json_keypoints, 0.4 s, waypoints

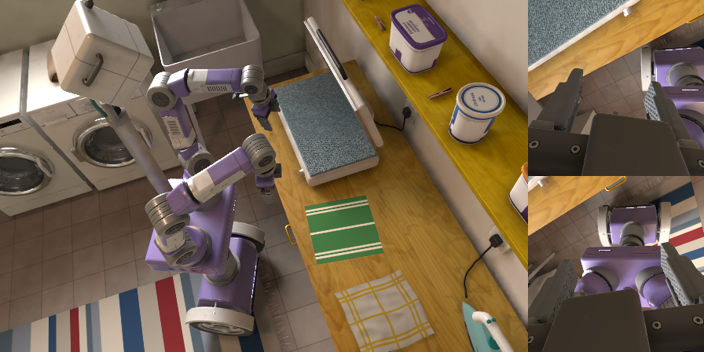R 358 -34 467, -2 15 -99, 8 -99 -15, 94. L 328 268 418, 15 14 -98, -29 -94 -18, 70. Camera 555 -666 1529, -17 52 -84, 98 12 -13
{"right": {"points": [359.7, -51.4, 585.3, 352.9, 22.6, 475.3, 362.5, -89.7, 458.1]}, "left": {"points": [310.9, 250.5, 535.0, 315.2, 225.6, 409.4, 341.5, 310.1, 425.8]}}

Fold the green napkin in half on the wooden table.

{"right": {"points": [361.8, -159.1, 537.0, 345.5, -69.0, 440.7, 365.4, -175.5, 405.2]}, "left": {"points": [363.6, 159.4, 431.7, 381.4, 154.1, 304.9, 429.9, 220.9, 340.9]}}
